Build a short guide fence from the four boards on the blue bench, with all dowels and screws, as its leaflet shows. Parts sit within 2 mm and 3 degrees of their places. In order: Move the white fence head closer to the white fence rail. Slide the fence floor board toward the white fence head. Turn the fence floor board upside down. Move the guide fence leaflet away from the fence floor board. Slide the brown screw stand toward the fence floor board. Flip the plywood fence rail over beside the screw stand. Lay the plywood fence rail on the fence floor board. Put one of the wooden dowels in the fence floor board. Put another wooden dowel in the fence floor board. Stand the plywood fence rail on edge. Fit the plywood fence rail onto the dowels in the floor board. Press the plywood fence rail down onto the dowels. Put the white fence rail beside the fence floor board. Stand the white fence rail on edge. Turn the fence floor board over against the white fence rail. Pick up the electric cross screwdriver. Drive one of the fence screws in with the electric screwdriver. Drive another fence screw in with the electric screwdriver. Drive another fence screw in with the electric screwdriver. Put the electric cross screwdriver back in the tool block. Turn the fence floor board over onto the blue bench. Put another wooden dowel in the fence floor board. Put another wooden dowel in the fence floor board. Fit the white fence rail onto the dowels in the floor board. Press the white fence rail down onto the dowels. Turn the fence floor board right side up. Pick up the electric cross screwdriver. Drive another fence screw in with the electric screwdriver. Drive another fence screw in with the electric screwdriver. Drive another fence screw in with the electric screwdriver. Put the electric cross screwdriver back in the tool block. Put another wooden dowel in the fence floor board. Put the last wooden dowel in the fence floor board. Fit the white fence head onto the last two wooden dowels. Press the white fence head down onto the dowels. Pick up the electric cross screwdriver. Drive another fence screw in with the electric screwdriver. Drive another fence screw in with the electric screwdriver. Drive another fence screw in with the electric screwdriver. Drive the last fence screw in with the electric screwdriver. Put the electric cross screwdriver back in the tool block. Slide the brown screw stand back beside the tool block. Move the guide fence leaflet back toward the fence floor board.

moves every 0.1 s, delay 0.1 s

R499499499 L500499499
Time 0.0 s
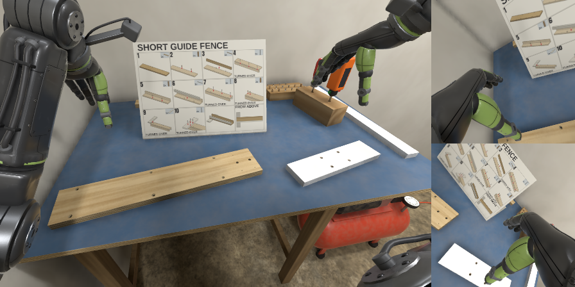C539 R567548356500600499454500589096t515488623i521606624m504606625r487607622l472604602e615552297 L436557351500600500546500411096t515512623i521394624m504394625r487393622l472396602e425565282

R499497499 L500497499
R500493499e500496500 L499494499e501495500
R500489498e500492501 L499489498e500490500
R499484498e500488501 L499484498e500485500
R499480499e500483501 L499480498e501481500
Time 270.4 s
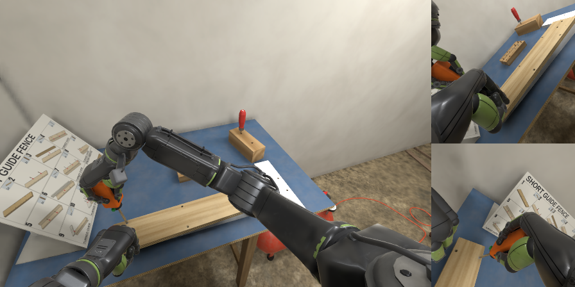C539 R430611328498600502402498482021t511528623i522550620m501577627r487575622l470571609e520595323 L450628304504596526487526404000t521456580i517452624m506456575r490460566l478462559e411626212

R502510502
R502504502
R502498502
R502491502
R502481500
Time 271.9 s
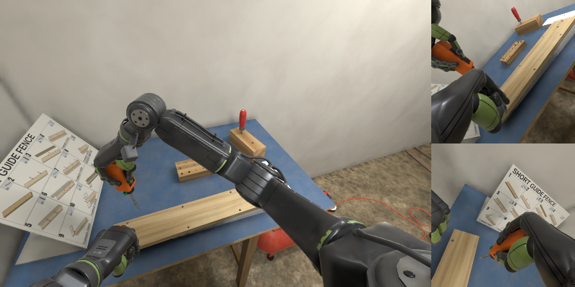C539 R439603338499600500400499492021t512529623i521552621m499577627r486574622l469569609e525591325 L450628303504596526487526404000t521456580i517452624m506456575r490460566l478462559e412626211

R534497539500510500500
R533496539500510500500
R533496538500510500500
R533497538500510500500
R533497539500510500500
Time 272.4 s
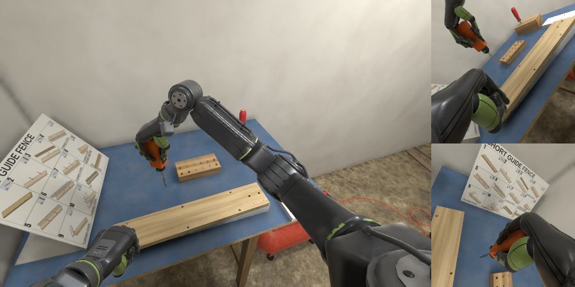C539 R457603360499600499401499511021t511528623i521551621m502577628r487575622l470570610e538590329 L450628303504596526487526404000t521456580i517452624m506456575r490460566l478462559e412626211

R533496539500510500500t508551468m503469489
R533496538500510500500
R533496538501510499500
R533498537501509499500
R530505535500508500500
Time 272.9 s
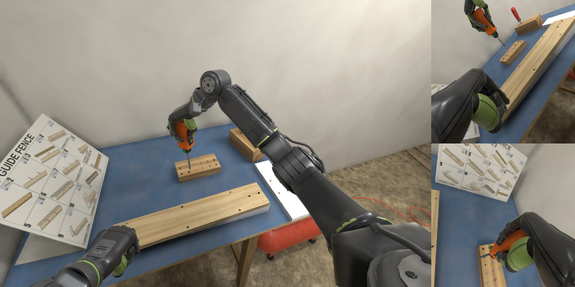C539 R474602382500600499404500530021t511528623i521551621m502577628r487575622l470570610e547586331 L450628303504597526487526404000t521456580i517452624m506456575r490460566l478462559e412626211

R527513531500507500500
R518519520
R509519510
R503512503
R500502499501501500500
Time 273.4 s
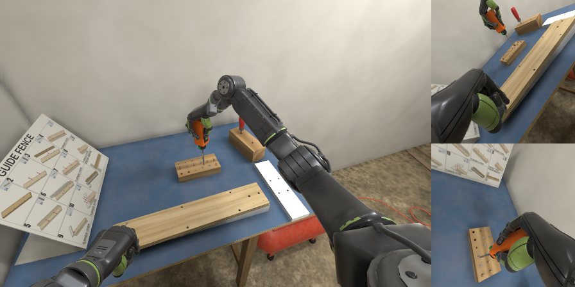C539 R484611394500600498407501537021t511528623i521551621m502577628r487575622l470570610e550585331 L450628303504597526487526404000t521456580i517452624m506456575r490460566l478462559e411626211

Rr502491498l505496499
R500497498
hold
Rr501491498l504497499
hold
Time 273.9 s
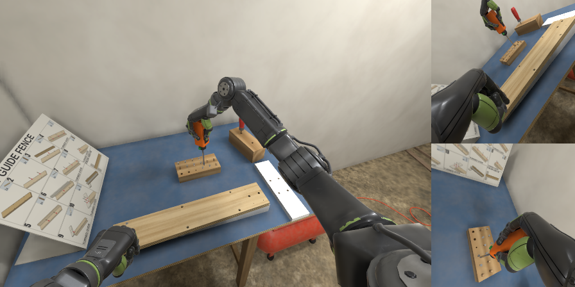C539 R484612394500600498407500538021t510528623i521551621m503577628r488576622l470571609e550586331 L450628303504597526487526404000t521456580i517452624m506456575r490460566l478462559e412626211

R499497498
hold
hold
hold
R499501495502500501500
R498504492504500502500
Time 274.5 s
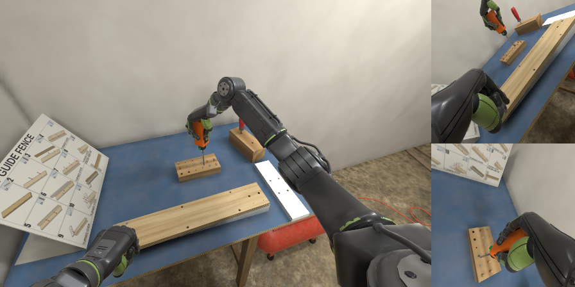C539 R484611394500600498407500538021t510528623i521551621m503577628r488576622l470572609e550586331 L450628303504597526487526404000t521456580i517452624m506456575r490460566l478462559e412626211

R499505494
R500504497
R500504498
R500506498
R500506499
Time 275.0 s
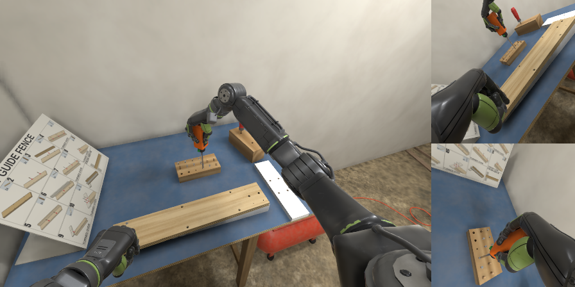C539 R484614393498600502407497538021t510528623i521551621m503577628r488576622l471572609e552589330 L450628303504596526487526404000t521456580i517452624m506456575r490460566l478462559e411626211

hold
hold
hold
hold
hold
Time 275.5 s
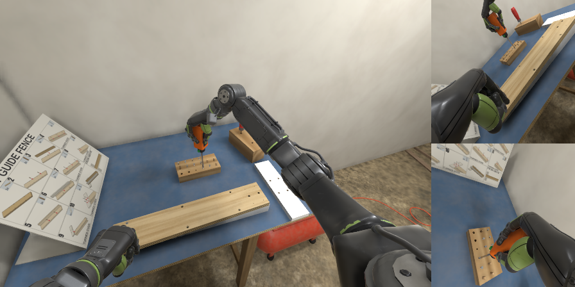C539 R484614393498600502407497538021t510528623i521551621m503577628r488576622l471572609e552589330 L450628304504596526487526404000t521456580i517452624m506456575r490460566l478462559e411626211

hold
hold
hold
R501501498
R501497498
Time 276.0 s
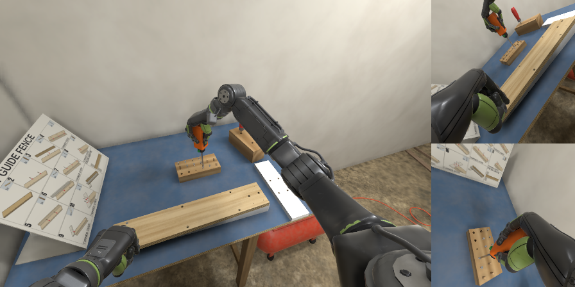C539 R484614393498600502407497538021t510528623i521551621m503577628r488576622l471572609e552589330 L450628304504596526487526404000t521456580i517452624m506456575r490460566l478462559e411626211

R501494498
R500490499
R500485498
R500483498
R500483498
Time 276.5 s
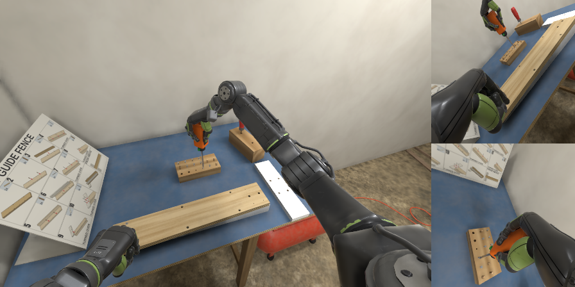C539 R484612392498600502407498538021t510528623i521551621m503577628r488576622l471572609e552588330 L450628303504597526487526404000t521456580i517452624m506456575r490460566l478462559e412626211

R500483499
R499483499
R499484498
R500489498t511551469r501491499l503496500
hold
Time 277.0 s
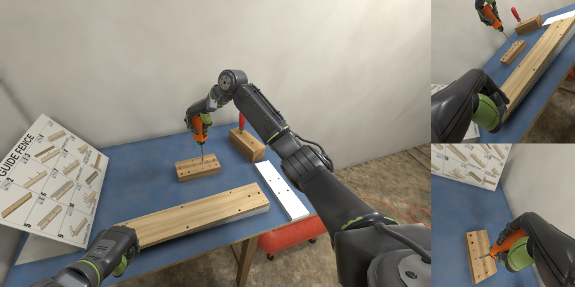C539 R484604392498600502407498538021t510528623i521551621m503577628r488576622l471572609e551585331 L450628303504597526487526404000t521456580i517452624m506456575r490460566l478462559e412626211

hold
hold
R498486493
R496475485501499500500
R493474471501493500500
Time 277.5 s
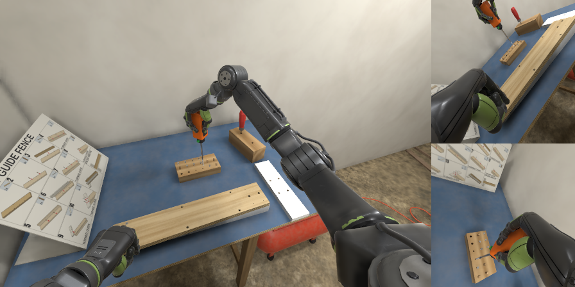C539 R483600391498600502407497537021t510528623i521551621m503578628r488576622l470572609e551584331 L450628303504597526487526404000t521456580i517452624m506456575r490460566l478462559e412626210

R491483459499488500500
R489491452499484500500
R488495449499482500500
R488497448499481500500
R488498448499481500500
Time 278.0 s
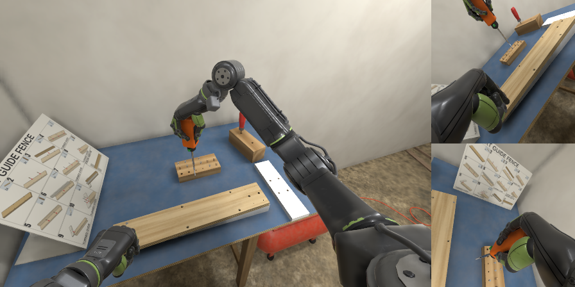C539 R478593368497600501401497513021t510528623i521551621m503578628r488576622l470572609e553586331 L450628303504597526487526404000t521456580i517452624m506456575r490460566l478462559e412626211

R487499448499482499500
R488501450499483499500
R491508462499489500500
R494514476
R498510489
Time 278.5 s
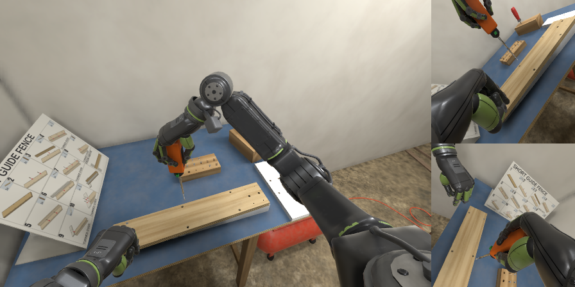C539 R473596345498600499401498486021t510528623i521551621m503578628r488576622l470572609e552592328 L450628304504596526487526404000t521456580i517452624m506456575r490460566l478462559e412626211

hold
R500498499
hold
hold
R498500498
R497502499
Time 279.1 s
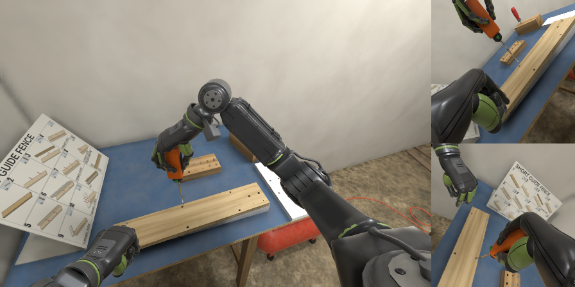C539 R473598343498600498401498486021t510528623i521551621m503578628r488576622l470572609e552594327 L450628303504597526487526404000t521456580i517452624m506456575r490460566l478462559e412626211

R498502499
hold
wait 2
R500498499
R500501499
R500503499t512551468i498483489m501469488
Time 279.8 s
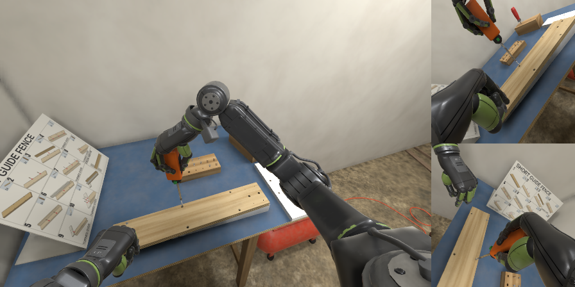C539 R472599343498600498401498486021t510528623i521551621m503578628r488576622l470572609e552595327 L450628303504597526487526404000t521456580i517452624m506456575r490460566l478462559e412626211

R500503499
R500503499
R500504498m505471490r502491498l503497500
R501505498
R500498499500500500500
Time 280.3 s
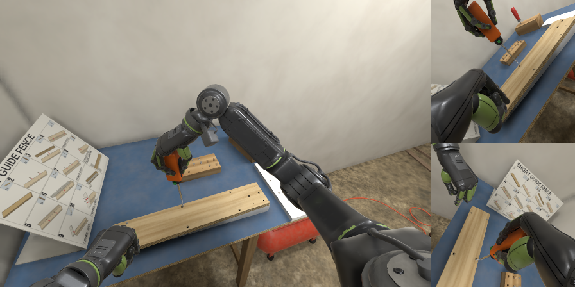C539 R471601344497600499401497486020t513529623i522551621m498577627r487574622l470570609e552596326 L450628304504596526487526404000t521456580i517452624m506456575r490460566l478462559e412626211

R501498499
hold
Rt508550468m505471489l503497500
hold
R500497499500500500500
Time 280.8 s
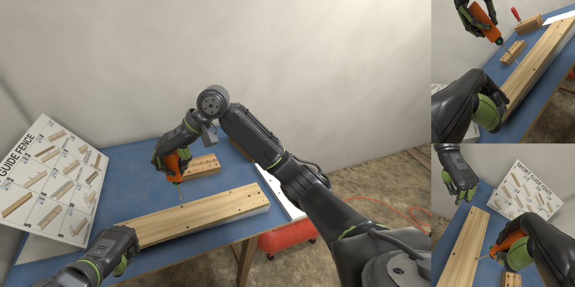C539 R471601343497600499401497486020t513529623i522551621m500577628r487575622l470570609e552596326 L450628304504597526487526404000t521456580i517452624m506456575r490460566l478462559e412626211

R500497499
R500495498500499500500
R500492497t508551469m503470489
R500490497501499500500
R500490496501498501500
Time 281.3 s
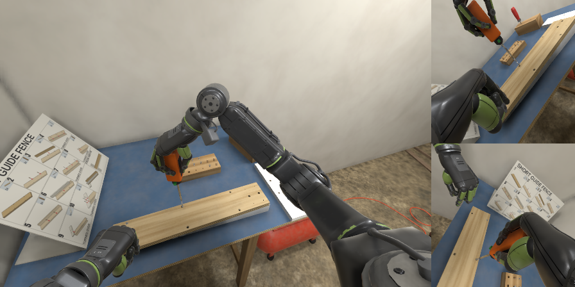C539 R471600343498600498401497485020t512529623i522551621m501577628r488575622l470570610e552595327 L450628303504597526487526404000t521456580i517452624m506456575r490460566l478462559e412626211

R500492497t507550469l504496499
hold
hold
hold
hold
R500501498
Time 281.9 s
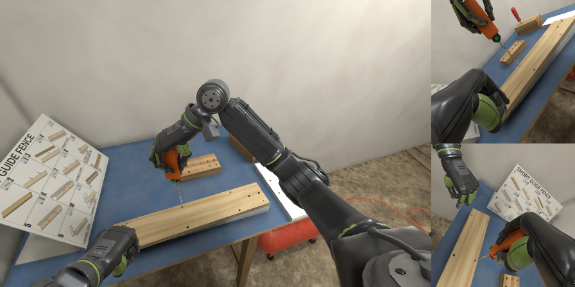C539 R471598343497600499401497484020t512529623i522551621m499577627r487575622l470569609e551594327 L450628303504597526487526404000t521456580i517452624m506456575r490460566l478462559e412626211

R500504499
hold
R501499499t506550469m505470489l504497500
hold
hold
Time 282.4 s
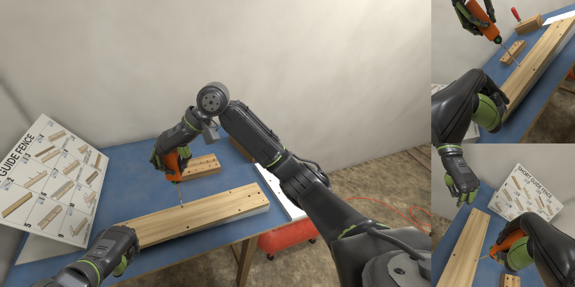C539 R471599343497600499401497484020t512529623i522550621m500577628r487575622l470570609e552595327 L450628303504597526487526404000t521456580i517452624m506456575r490460566l478462559e412626211

hold
R500500499
R500502499
R500503499
R500503499t505550469l504497499
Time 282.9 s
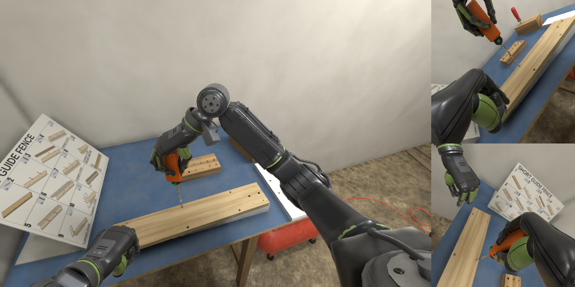C539 R471601343497600499401497484020t512528623i522550621m500577628r488575622l470570610e552595326 L450628303504597526487526404000t521456580i517452624m506456575r490460566l478462559e412626211

R500503498
R501503498
R501503499
R500503499
R500503499
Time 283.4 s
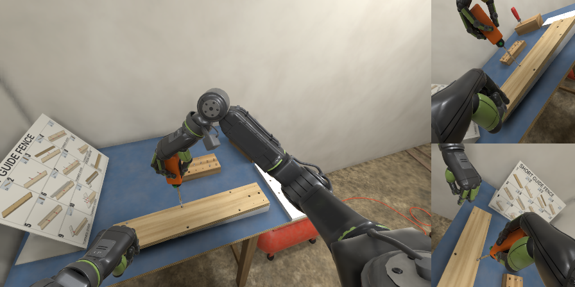C539 R471603343497600499401497484020t511528623i522550620m500577628r488575622l470571609e553597326 L450628303504597526487526404000t521456580i517452624m506456575r490460566l478462559e412626211

R500503499
R500503499
R500503499
R500503499
R501504498
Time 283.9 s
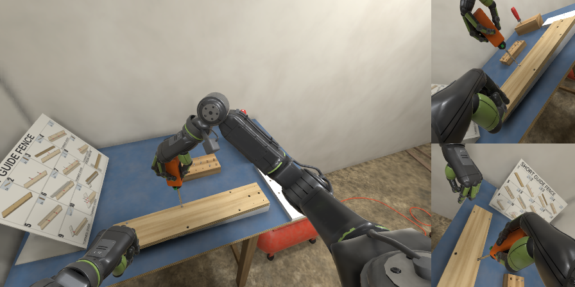C539 R471606343497600499401497484020t511528623i522549620m500577628r488575622l470571609e553598325 L450628304504597526487526404000t521456580i517452624m506456575r490460566l478462559e412626211

Rt506550470i498485491m505469488l504497500
R500498500
hold
Ri499487492r501491498l503497499
hold
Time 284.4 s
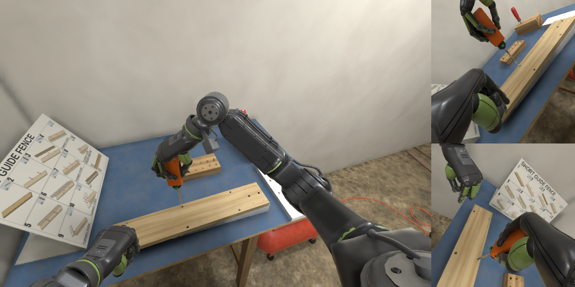C539 R471606343497600499401497484020t507527623i521547619m504577627r489576622l471573610e553598325 L450628304504597526487526404000t521456580i517452624m506456575r490460566l478462559e412626211

hold
R500498498t511552469r500491499
hold
R500500498
R500503498
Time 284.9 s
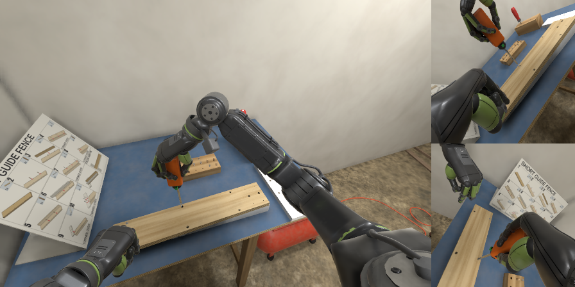C539 R471606343497600499401497484020t506527623i520547619m504577627r489577622l471574609e553598325 L450628304504597526487526404000t521456580i517452624m506456575r490460566l478462559e411626211

R500505499
R500508499t513552469i500489493l502494500
R500510499
R500512499
R501512500t516553467i500490494m501470489r499491498l502495500
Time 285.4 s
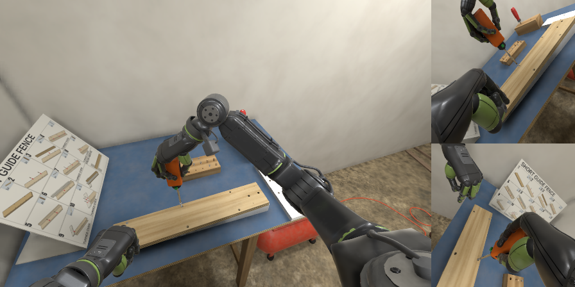C539 R471606343496600500401496484020t506527623i520547619m504577627r489577622l470574609e553598325 L450628304504596526487526404000t521456580i517452624m506456575r490460566l478462559e411626212

R501513500
hold
R500513500
R500514500
hold
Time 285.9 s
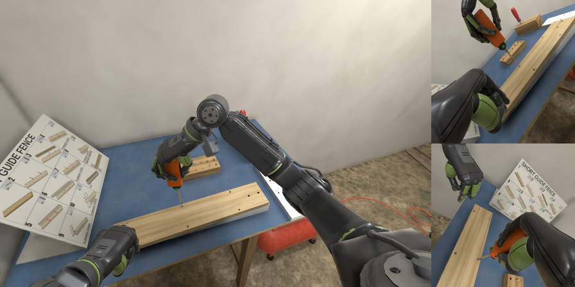C539 R471606343496600501401497483020t508527623i521547619m504577627r488577621l471573609e553598326 L450628304504596526487526404000t521456580i517452624m506456575r490460566l478462559e411626212

hold
hold
R500513501
R500514501
hold
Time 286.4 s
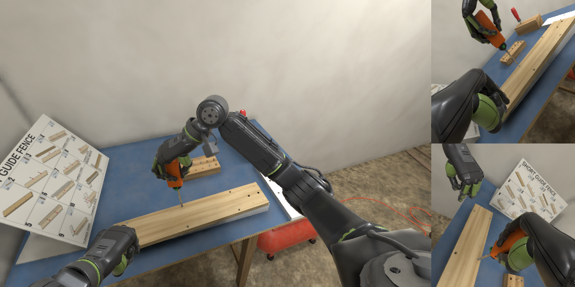C539 R471607343497600501401497483020t508527623i521547619m504577627r488577621l471573609e553598325 L450628304504596526487526404000t521456580i517452624m506456575r490460566l478462559e411626212

hold
R500513500
R500513500
R500513500
R501513500
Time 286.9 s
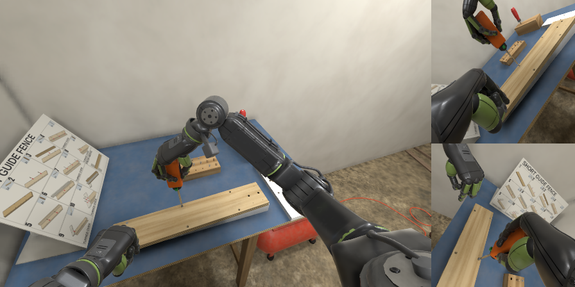C539 R471607343497600501401497483020t508527623i521547619m504577627r488577621l471573609e553599325 L450628304504596526487526404000t521456580i517452624m506456575r490460566l478462559e411626212

R501514500
hold
hold
hold
R500513501
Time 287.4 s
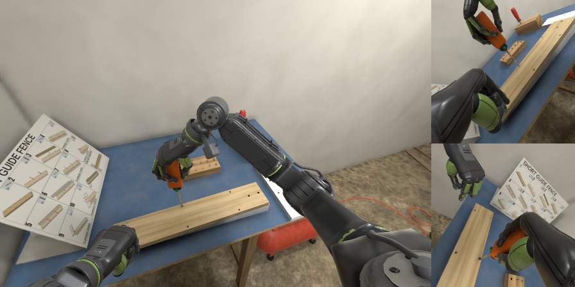C539 R471608343497600501402497483020t508527623i521547619m504577627r488577621l471573609e554599325 L450628304504596526487526404000t521456580i517452624m506456575r490460566l478462559e411626212

R500514500
hold
hold
hold
R500514501
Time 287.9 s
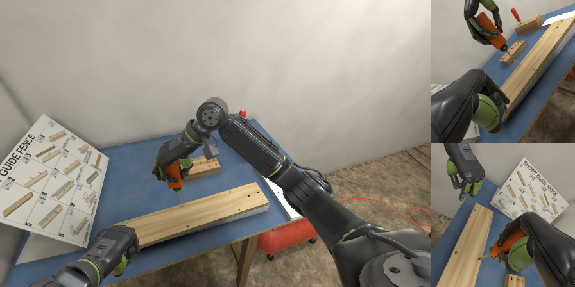C539 R471608343497600501402497483020t507527623i521546619m504577627r488577621l471573609e554599325 L450628304504596526487526404000t521456580i517452624m506456575r490460566l478462559e411626212

hold
hold
R500514500
hold
hold
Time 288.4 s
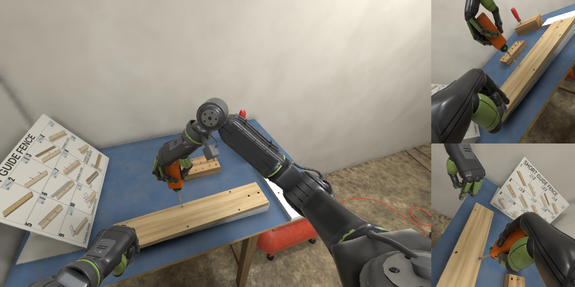C539 R471609343497600501402497483020t507527623i521546619m504577627r488577621l471573609e554599325 L450628304504596526487526404000t521456580i517452624m506456575r490460566l478462559e411626212

hold
R500514500
hold
hold
R500514500
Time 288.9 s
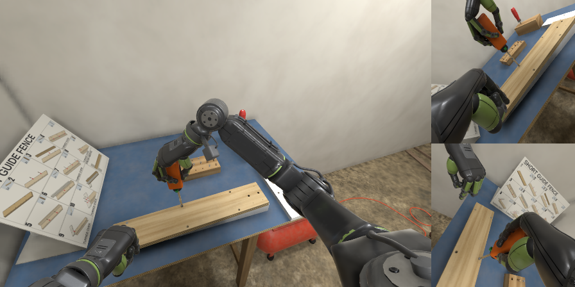C539 R471609343497600501402497483020t507527623i521546619m504577627r488577621l471573609e554599325 L450628304504596526487526404000t521456580i517452624m506456575r490460566l478462559e411626212

hold
R500514500
hold
R500514500
hold
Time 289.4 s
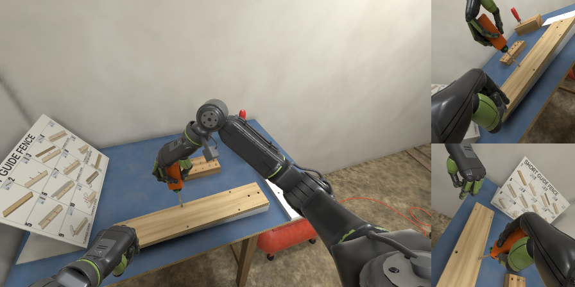C539 R471610343497600501402497483020t507527623i521546618m505576627r488577621l471574609e554600325 L450628304504596526487526404000t521456580i517452624m506456575r490460566l478462559e411626212

R500514500
hold
R500514500
hold
R501514500
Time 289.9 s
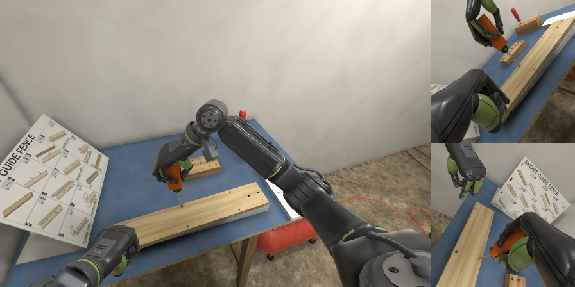C539 R471610343497600501402497483020t507527623i521546618m505576627r488577621l471574609e554600325 L450628304504596526487526404000t521456580i517452624m506456575r490460566l478462559e411626212

hold
R500514500
R500514500
R500514500
hold
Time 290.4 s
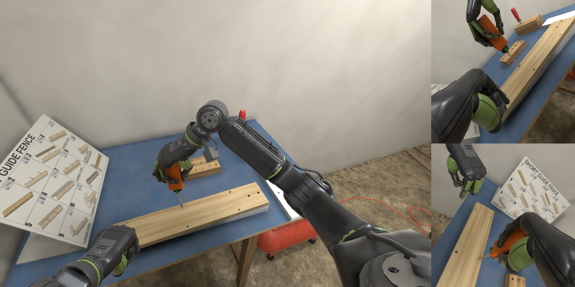C539 R471610343497600501402497482020t507527623i521546618m505576627r488577621l471574609e554600325 L450628304504596526487526404000t521456580i517452624m506456575r490460566l478462559e411626212

R500514500
hold
R500514500
hold
hold
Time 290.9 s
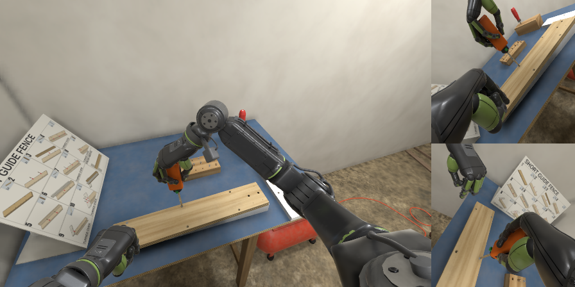C539 R471610344497600501402497482019t507527623i521545618m505576627r488577621l471574609e554600325 L450628304504596526487526404000t521456580i517452624m506456575r490460566l478462559e411626212

hold
hold
R500514500
hold
hold
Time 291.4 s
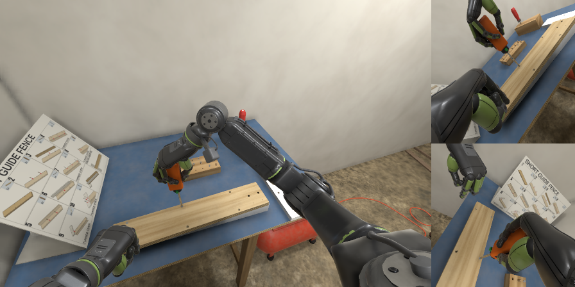C539 R471611344497600501402497482019t506527622i521545618m505576627r488577621l471574609e554600324 L450628304504596526487526404000t521456580i517452624m506456575r490460566l478462559e411626212

hold
hold
R500514500
hold
hold
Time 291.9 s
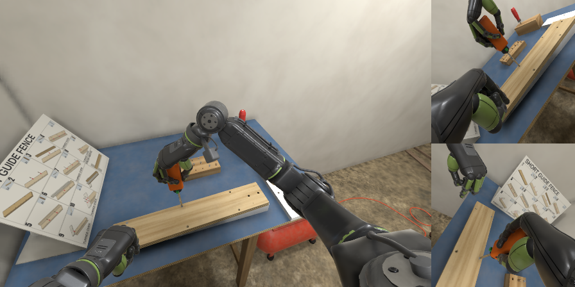C539 R471611344497600502402497482019t505526622i520543617m505576627r488578621l471574609e554600324 L450628304504596526487526404000t521456580i517452624m506456575r490460566l478462559e411626212

R500514499i500495497r500492499
hold
hold
hold
Ri500499500m499473490l504495500
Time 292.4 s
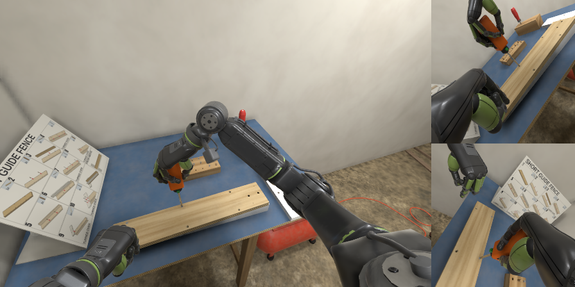C539 R471611344497600502402497482017t501525622i520539614m505574626r488578621l469573609e554600324 L450628304504596526487526404000t521456580i517452624m506456575r490460566l478462559e411626212

hold
R500514500
hold
hold
hold
hold
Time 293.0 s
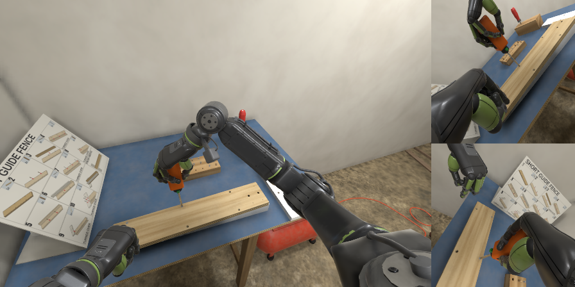C539 R471611344497600501402497482018t501525622i520540615m503575627r488578621l469571609e554600324 L450628304504596526487526404000t521456580i517452624m506456575r490460566l478462559e411626212

R500509500
R500504500
R500498500
R500491500i500496498m502471490r500492499l505496499
R500481499
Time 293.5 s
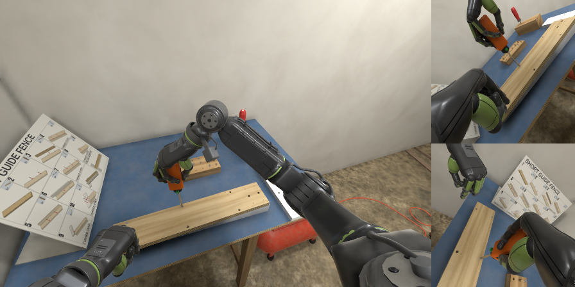C539 R471610343498600500402498483018t505526622i519542616m502576627r488577621l468570609e554600324 L450628304504597526487526404000t521456580i517452624m506456575r490460566l478462559e411626211

R501475498t515552469i500494495m503469488r501491498l505496499
R501482497
Rt511550470m502466487
hold
R500498500
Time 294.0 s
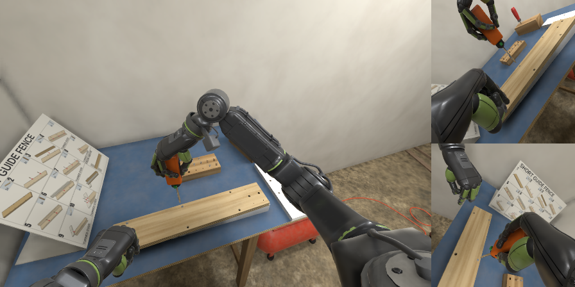C539 R471603342497600499401497484017t508528622i521543617m503578628r488578621l468568609e553597326 L450628304504596526487526404000t521456580i517452624m506456575r490460566l478462559e412626211

R501498501t511550470i499491495l506498500
R505497510500504500500
R509496521500507500500
R513496532500510501500t510550470i499491494l507498500
R516496540500513501500
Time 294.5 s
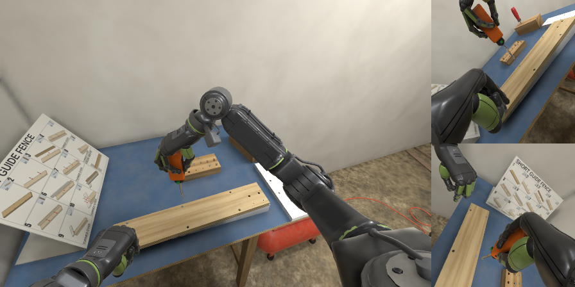C539 R473603347497600499401497489017t507528622i520543617m501578628r487578621l468567609e554596326 L450628304504596526487526404000t521456580i517452624m506456575r490460566l478462559e412626211

R517496543500514501500
R517496542500514501500t509550470m504466486
R517496542500514501500
R517496542500514500500
R517495542500514500500t508550470r502491499l508498499
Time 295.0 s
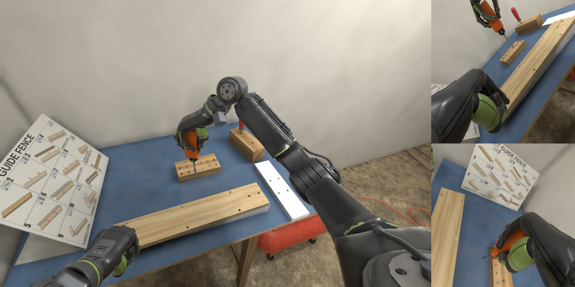C539 R482602370495600498401495514017t507528622i520543617m500578628r487578621l468567609e557591328 L450628303504597526487526404000t521456580i517452624m506456575r490460566l478462559e412626211

R517497541500513501500
R515505538501512501500t507550471i499492494l508499499
R513514532501509500500
R508518521501505500500
R504518511l508500500
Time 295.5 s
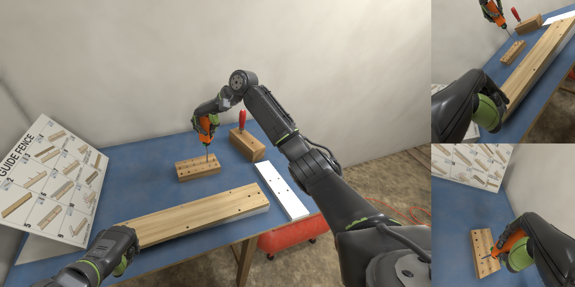C539 R490606392494600498407495536017t506528622i520542616m500577628r487578622l468568609e556586330 L450628303504597526487526404000t521456580i517452624m506456575r490460566l478462559e411626211

R501511503
hold
hold
Ri500495497m505465486
R500498498501500499500
